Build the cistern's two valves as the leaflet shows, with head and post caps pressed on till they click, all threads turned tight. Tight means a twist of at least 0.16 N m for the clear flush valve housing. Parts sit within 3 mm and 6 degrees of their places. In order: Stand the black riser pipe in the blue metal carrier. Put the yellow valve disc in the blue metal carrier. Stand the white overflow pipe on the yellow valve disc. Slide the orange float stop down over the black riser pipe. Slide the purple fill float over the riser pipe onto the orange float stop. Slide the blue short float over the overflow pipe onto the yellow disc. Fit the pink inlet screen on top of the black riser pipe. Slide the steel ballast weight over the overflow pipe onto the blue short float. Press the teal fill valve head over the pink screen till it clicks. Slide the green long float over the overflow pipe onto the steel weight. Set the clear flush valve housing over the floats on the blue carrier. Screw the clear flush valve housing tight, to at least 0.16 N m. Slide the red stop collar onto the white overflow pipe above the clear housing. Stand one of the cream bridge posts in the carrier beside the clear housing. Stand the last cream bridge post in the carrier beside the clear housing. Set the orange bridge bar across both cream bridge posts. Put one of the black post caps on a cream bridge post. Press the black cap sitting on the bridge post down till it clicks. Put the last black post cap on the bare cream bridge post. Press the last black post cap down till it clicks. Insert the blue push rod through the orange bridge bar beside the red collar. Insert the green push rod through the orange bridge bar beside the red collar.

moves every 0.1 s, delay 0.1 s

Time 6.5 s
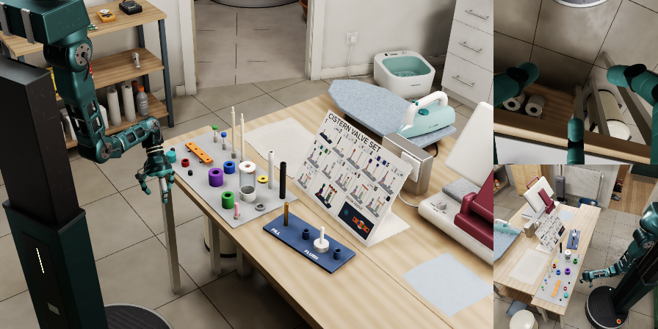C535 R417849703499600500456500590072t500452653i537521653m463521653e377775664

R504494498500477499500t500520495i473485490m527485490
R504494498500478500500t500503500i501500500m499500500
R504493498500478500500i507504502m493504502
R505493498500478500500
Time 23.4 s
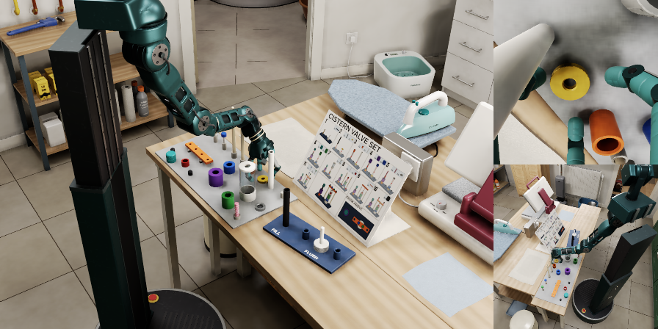C535 R507850727500600501409500542064t500460652i535520652m465520652e453765688

R500501500t500505500i496498500m504498500
Rt500506500i496498500m504498500
Rt500505500i496498500m504498500
Rt500505500i496498500m504498500
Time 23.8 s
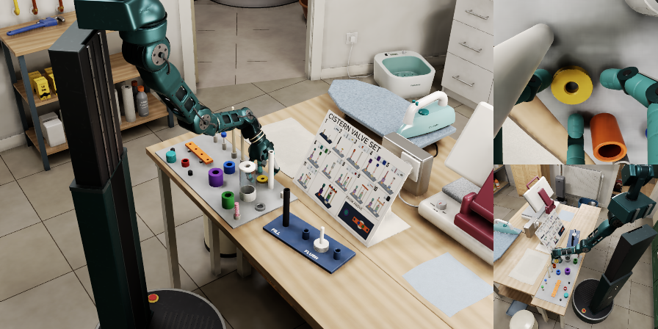C535 R507851727500600501409500542053t500465653i531518652m470518652e453764689

Rt500505500i496498500m504498500
Rt500505500i496498500m504498500
Rt500505500i496498500m504498500
Rt500500499i501500500m504498500
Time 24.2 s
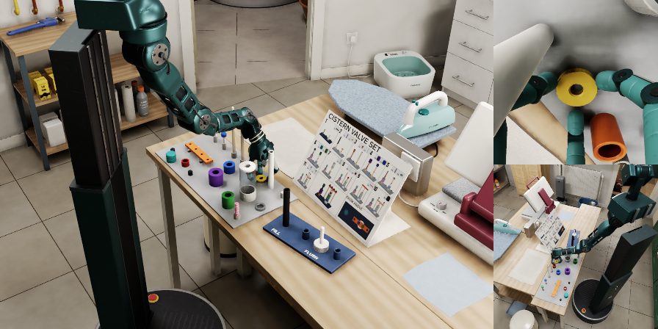C535 R507851727500600501409500542043t500471653i527515652m474515652e453764689

Rt500499500m504498500
Rm504498500
Rm504498500
Rm504498500
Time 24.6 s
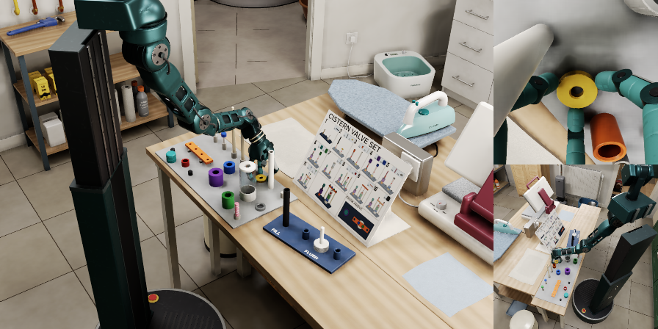C535 R507851727500600501409500542040t500471653i527515652m478513652e453764689

Rt500501500i499500500m501499500
R500494500t500505498i494496498m505497497
R500486500t500510497i488493496m510494495
R500472500t500512495i485491494m513492493
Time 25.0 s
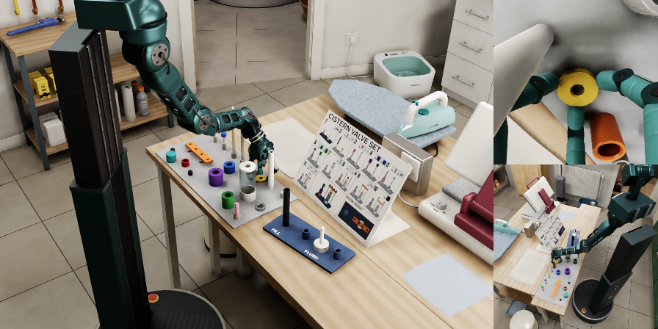C535 R507850727500600501409500542038t500472653i527516652m480511652e453765688

R500459500t500510496
R500448500
R500441500
R501437499
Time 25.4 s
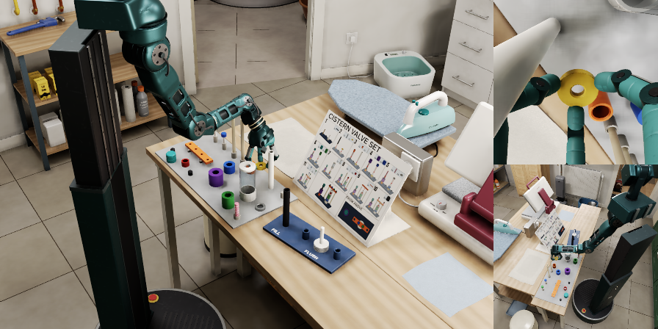C535 R507833727501600501409500542035t500474652i526515652m481511652e449768684

R504439496
R515455481
R528473464
R536488452
